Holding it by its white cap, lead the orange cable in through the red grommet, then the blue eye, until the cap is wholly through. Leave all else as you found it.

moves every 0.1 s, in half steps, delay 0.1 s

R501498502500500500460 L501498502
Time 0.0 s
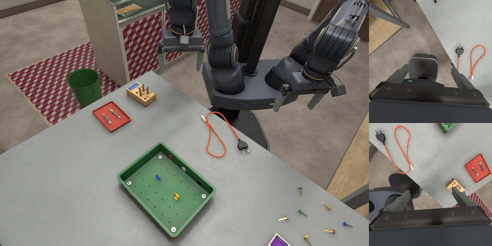C552 R504618399500600500401500487110e529562473 L594629370500600500401500487110e642568432

R505502502500512500460
R511510500500532500460
R516518498500550500460
R522524496500566500460
R524526495500574500460
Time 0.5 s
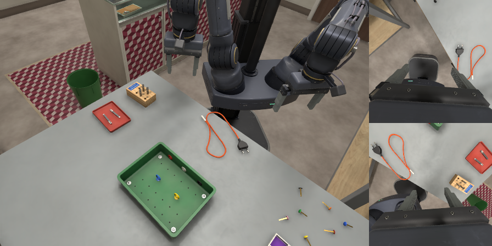C552 R506622398500600500402500520057e530561472 L594629370500600500401500487110e641569432

R524526495498578501467
R525526497498578501500
R525526497500576500500 L503498503
R522526496500576500500
R524528495500578500500
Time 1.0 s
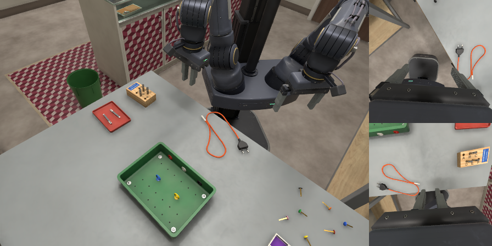C552 R512630396500600500440500580024e531561472 L595629370500600500401500487110e642569432

R524526495500576500500
R524526495500576500500
R524526495500576500500
R524530495498578501500
R522532496498576501500
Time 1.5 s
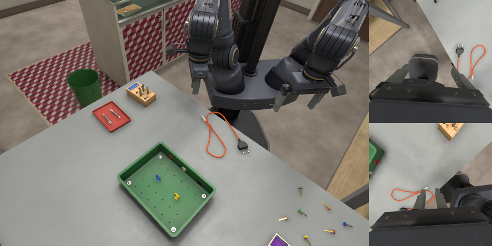C552 R518637394500600501499499600024e531561470 L595629370500600500401500487110e641569432

R522532496500576500500
R522536496500576500500
R522540496498576501500
R520550497498576501500
R516556498500570500500
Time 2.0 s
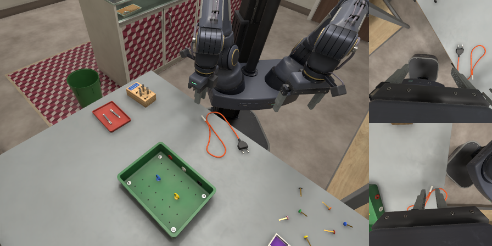C552 R524649393500600500569500572024e529561465 L595629370500600500401500487110e642568432

R513554499499556498500 L501500502
R508542499497534499500
R503526501498518501500
R501510502
hold
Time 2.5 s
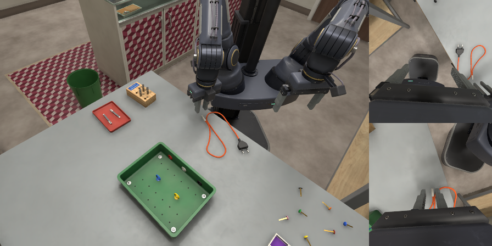C552 R525659392500600500588500548024e526561460 L594629370500600500401500487110e641569432

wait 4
R503498503
hold
hold
hold
R501508504
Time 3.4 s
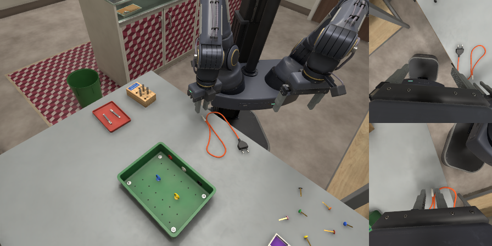C552 R525659392500600500587500548024e526561461 L594629370500600500401500487110e641569432

R503518503
R503528501
R501532502
R501528502
R500520500500498500500
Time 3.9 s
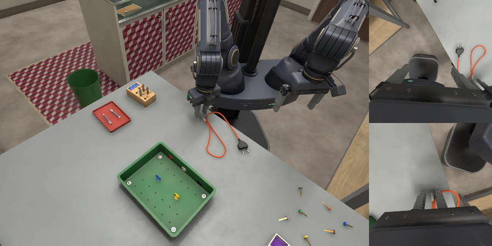C552 R526666393500600500587500548024e524562457 L594629370500600500401500487110e641569432

R493510492500490500500
R485502484500482500500
R484498474498476501500
R490500469498474501500
R506498470500480500500
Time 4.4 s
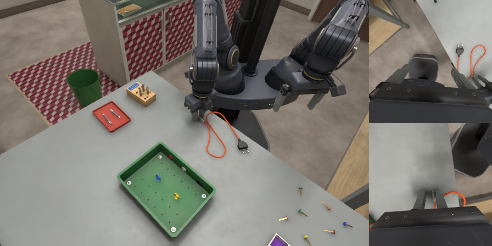C552 R523668388500600500580500560024e521563453 L594629370500600500401500487110e641569432

R520498475500488500500
R525498482
R523498487
R514498492500498500500
hold
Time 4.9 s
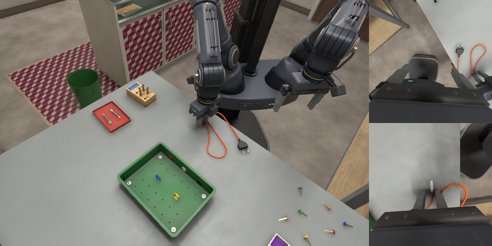C552 R527668382500600500574499567024e518566446 L594629370500600500401500487110e642568432

hold
R503498501
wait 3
R500498506
R500500511500502500482
R502500510
hold
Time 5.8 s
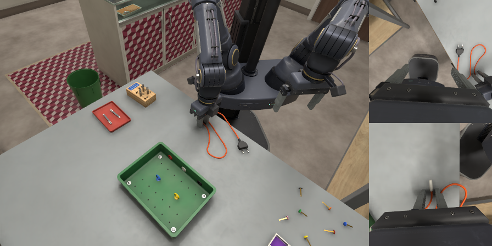C552 R527668383500600500575499567024e518565447 L594629370500600500401500487110e642568432

hold
hold
hold
hold
hold
R498484494501492502500
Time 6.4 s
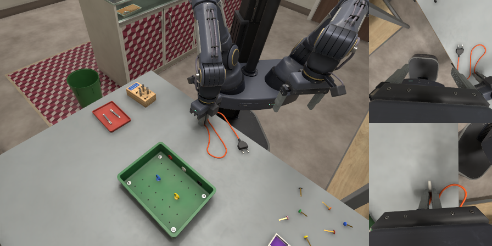C552 R527668383500600500575499567007e518565447 L594629370500600500401500487110e641569432

R492468486501482502500
R488454475501472502500
R485446467501466502500
R481450460501462502500
R479458457501462502500e480514476
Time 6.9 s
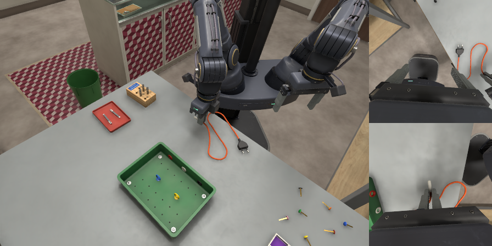C552 R524657375499600501555500584007e518566446 L594629370500600500401500487110e642568432

R477470451501464504500
R472480444501462504500
R471492440501462504500
R470496439499464503500
R469498437499464503500
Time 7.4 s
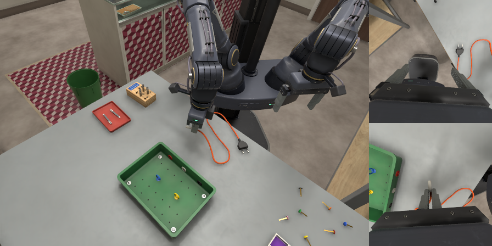C552 R516652360496600501522500597007e511572434 L594629370500600500401500487110e642568432

R469498437500462504500
R471500436500462504500
R471498436499462503500
R469498435499462503500
R469498435500462504500
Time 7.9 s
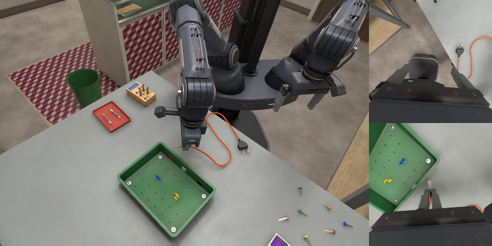C552 R508652344494600500491500600007e508580423 L594629370500600500401500487110e642568432

R469498437500462504500
R470498439497462503500
R470498439497462503500e497550448
R473498442497466503500
R485498465499474503500
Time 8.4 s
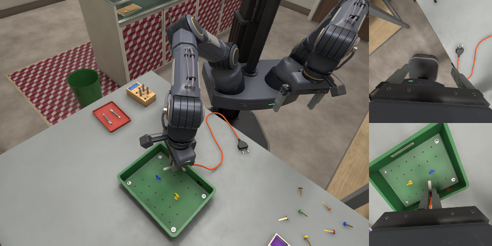C552 R499653325492600496454500589007e507594406 L594629370500600500401500487110e642568432

R502496495499480503500
R524496534
R542496565498498501500
R556494584
R554498586
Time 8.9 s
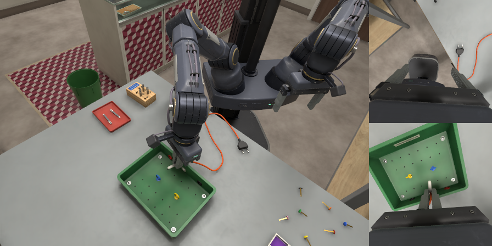C552 R506652335491599494446500584007e506586416 L594629370500600500401500487110e642568432

R539514573
R518530553
R496544534e487500516
R481552522
R480544514
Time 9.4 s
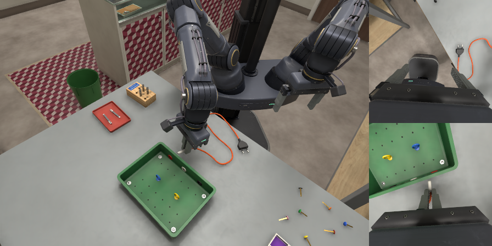C552 R509661347491599494447500585007e504581425 L594629370500600500401500487110e642568432

R483526511
R490512508
R497504503
R501500502
R501498502
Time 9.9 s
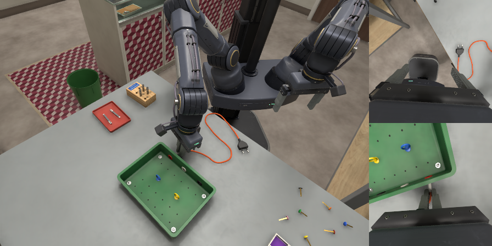C552 R506666348491599495447500585007e503581425 L594629370500600500401500487110e642568432

hold
hold
R493496498499492503500
R486496497499482503500
R483496496497472503500
R484498498496468506500
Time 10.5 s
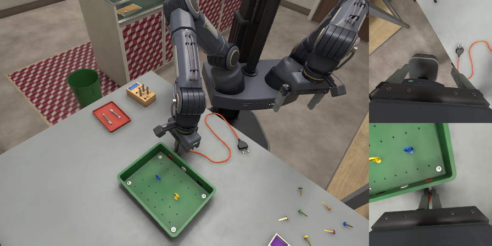C552 R504665347490599492437500578007e503582426 L594629370500600500401500487110e642568432

R487498499492466507500
R489498498490466508500
R490498497490466508500
R491500499492470507510
R496498500495482504500e492502512
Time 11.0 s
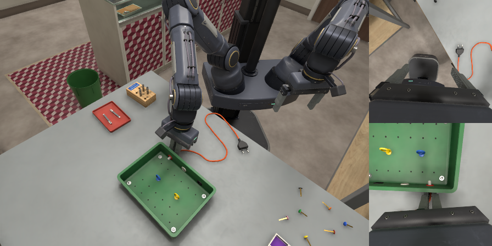C552 R501666346488598483418500557007e502580429 L594629370500600500401500487110e642568432

hold
R501498502
hold
hold
hold
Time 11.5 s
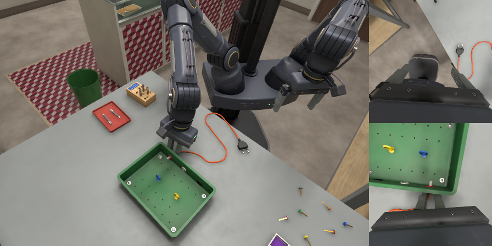C552 R500666346488597481415500553017e501580431 L594629370500600500401500487110e642568432

hold
hold
R503486503503504497500
R504472505507510495500
R507456506510516492500
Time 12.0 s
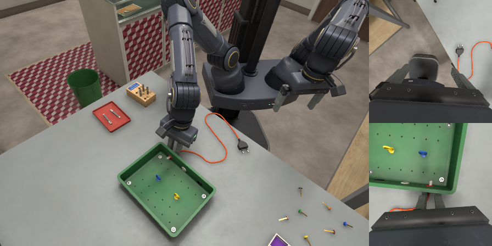C552 R500663347489598483417500556017e501580431 L594629370500600500401500487110e642568432

R507444508515520490500
R503442503517522487500
R493452494516520485507
R478470476516514485500
R466494462515506488500
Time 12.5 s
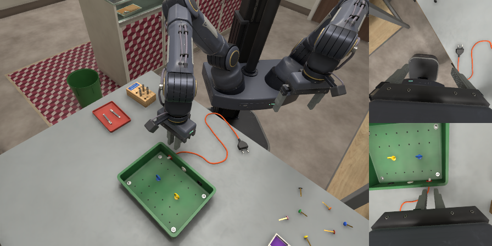C552 R499651345499600499428500569017e501584424 L594629370500600500401500487110e642568432

R473522470512502491500
R486540486506502493500
R497538497503500497500
R501528502
R503516501500500500500
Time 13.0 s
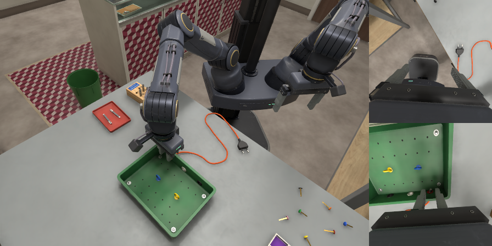C552 R495659340505600505428500570024e499592415 L594629370500600500401500487110e642568432

hold
R501500502
hold
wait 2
R503508503e492508501
R504518505500502500500
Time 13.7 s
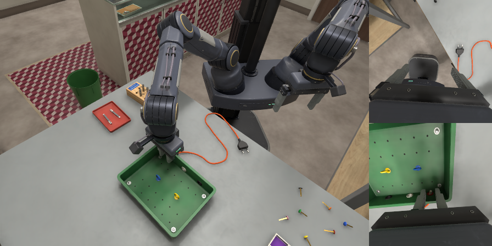C552 R495660340505600505429500570024e498593415 L594629370500600500401500487110e642568432

R502524506500504500500
R502522506
R504512505
hold
R501498502
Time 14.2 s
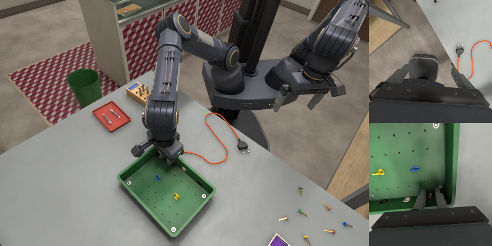C552 R495665341505600505430500571024e497594416 L594629370500600500401500487110e642568432

R501498502500500500482
hold
hold
hold
hold
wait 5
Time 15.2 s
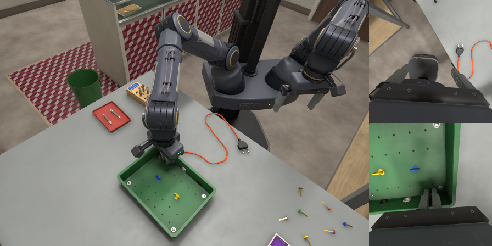C552 R495665341505600505430500571007e497594415 L594629370500600500401500487110e642568432

hold
hold
R495498491500494500500
R487498482500486500500
R485498472500478500500
R492498467500472500500
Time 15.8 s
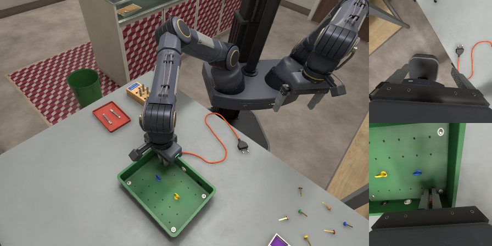C552 R493665337505600506423500564007e498598412 L594629370500600500401500487110e642568432

R502498467498470501500
R515498466498468501500
R519498467499466503500
R523500465498464501500
R521500464498466501500
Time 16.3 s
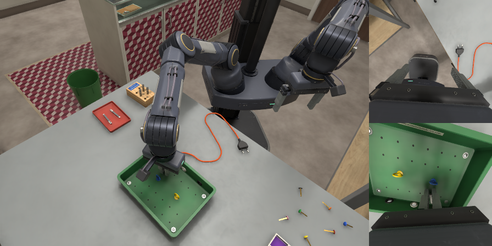C552 R495665328503600507408500538007e502604402 L594629370500600500401500487110e642568432

R517502461500466500500
R512504465500472500500
R510504470498476501519
R505500485498486501500
hold
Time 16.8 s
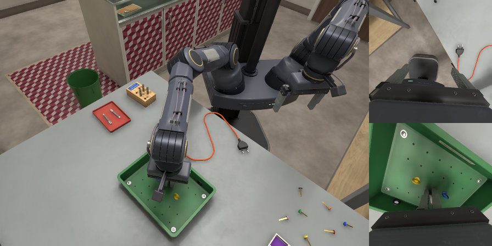C552 R498666320501600507401500515007e508610394 L594629370500600500401500487110e642568432

R501498502
hold
hold
hold
hold
R503482501
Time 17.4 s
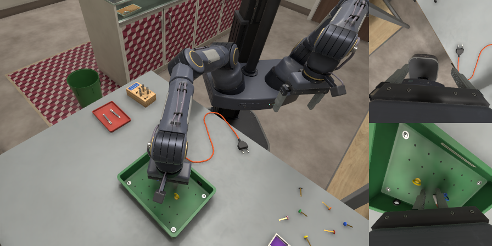C552 R498667320501600507401500515026e508611394 L594629370500600500401500487110e642568432

R501466502500502500510
R495464510498512501500
R488474520498522501500
R484484525498528501500
R487492522498528501500e477490524
